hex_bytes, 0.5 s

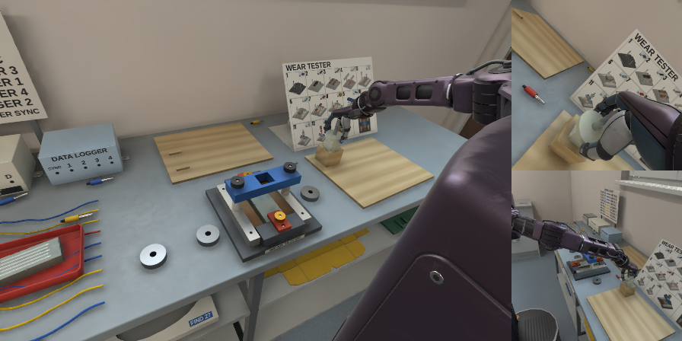R 281 402 728, -2 100 3, -49 -4 87, 49, tips 12 10 104, 20 71 105, 5 71 105, -8 34 53, -18 33 48. Base. Camera 514, 4 61 79, 100 -7 0

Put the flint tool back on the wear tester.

80581B78686A7F97FF9577FE80E7F97F87DF7E78017D67F18027FE7DE7FD8017DA800800800
